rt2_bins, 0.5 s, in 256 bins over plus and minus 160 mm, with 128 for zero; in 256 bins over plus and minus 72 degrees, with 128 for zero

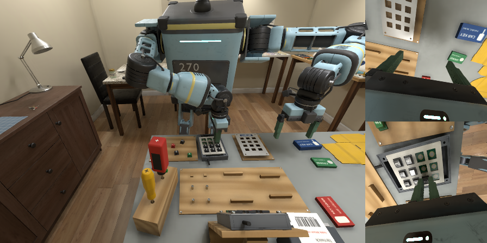R 293 100 41, 0 1 -100, -97 -23 0, 13. L 345 370 127, 1 -1 -100, -17 99 -1, 110. Base. Camera 901 62 510, -83 -16 -53, -17 98 -3

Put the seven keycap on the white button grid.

0 128 129 123 127 128 128 232 128 128 128 128 128 128 0 128 128 128
